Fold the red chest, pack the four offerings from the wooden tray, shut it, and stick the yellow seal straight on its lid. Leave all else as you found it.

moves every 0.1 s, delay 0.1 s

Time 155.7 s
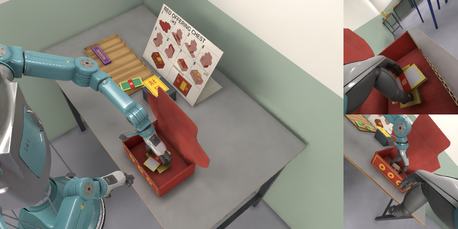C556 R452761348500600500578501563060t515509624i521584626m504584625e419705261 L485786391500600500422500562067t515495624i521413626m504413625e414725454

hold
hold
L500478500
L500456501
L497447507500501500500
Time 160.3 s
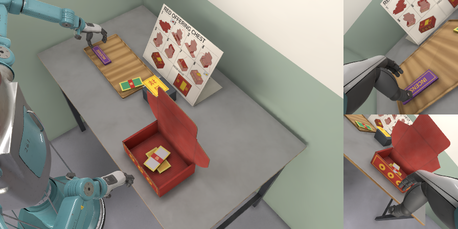C556 R452761348500600500578500563060t515509624i521584626m504584625e419705261 L405773546500600500420500440055t515488624i521418625m504418625e329685510

L501528499
L500519499
L500515500
L500509500
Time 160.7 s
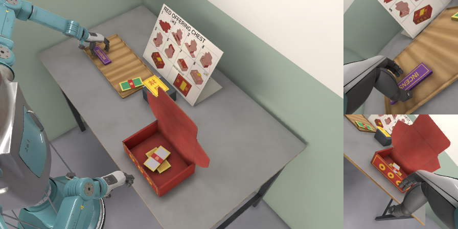C556 R452761348500600500577501563060t515509624i521584626m504584625e419705261 L405787546500600500420500441055t515488624i521418625m504418625e335692511

hold
hold
Lt500497500i500503500m500503500
Lt500492500i500508500m500509500
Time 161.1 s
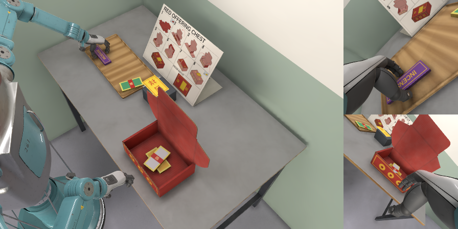C556 R452761348500600500578501563060t515509624i521584626m504584625e419705261 L405789546500600500420500441055t515488624i521418625m504418625e336693511

Lt500488500i500512500m500512500
Lt500489500i500512500m500512500
Lt500491500i500505500m500506500
Lt500498499m500501499
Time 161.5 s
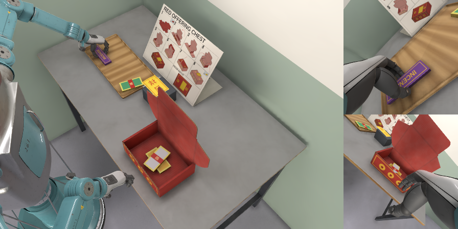C556 R452761348500600500578501563060t515509624i521584626m504584625e419705261 L405789546500600500420500441037t515480625i521429626m504429626e336693511

Lt501490497i500505498m500503498
Lt501484496i499510497m500506497
Lt501482496i499511497
Lt501482496i500512497m500507498
hold
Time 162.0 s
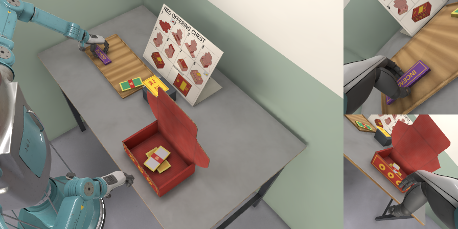C556 R452761348500600500577501563060t515509624i521584626m504584625e419705261 L405789546500600500420500440035t515479624i521430625m504429625e336693511

hold
L500491500
L501479499
L503466493500501500500
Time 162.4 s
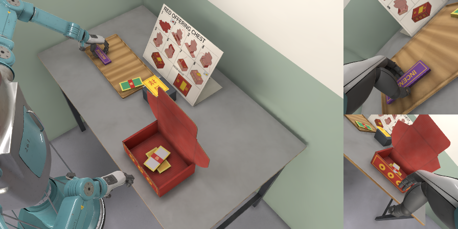C556 R452761348500600500578501563060t515509624i521584626m504584625e419706261 L405788546500600500420500441034t515479624i522430625m504430625e335692511

L506462484499502500500
L512471470499504501500
L517484457499506502500
L520493451499507502500
